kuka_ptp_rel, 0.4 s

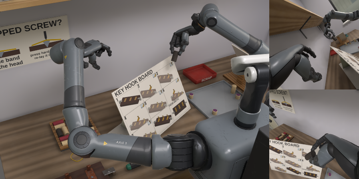R joints 76 62 -38 99 99 -83 55, 587 -89 1095, -31 45 -83, 94 24 -22, 9, tips 16 28 123, 25 63 124, 6 44 64, -13 42 57. L joints 57 74 -18 85 127 -70 -37, 625 258 1118, 22 -47 -86, -39 76 -52, 38, tips 16 -9 124, 27 -83 125, 6 -44 75, -13 -40 67. Torso joints 518. Base. Camera -441 627 1793, 72 -35 -60, -43 -90 1

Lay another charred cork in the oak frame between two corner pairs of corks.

R: PTP_REL {A1 7.27, A2 -13.03, A3 -3.34, A4 -11.36, A5 -1.93, A6 1.39, A7 8.33}
R: GRIP(0.0)
L: PTP_REL {A1 0.47, A2 1.06, A3 -2.19, A4 8.67, A5 2.95, A6 11.20, A7 13.83}
SET_torso({t1 -2.4})
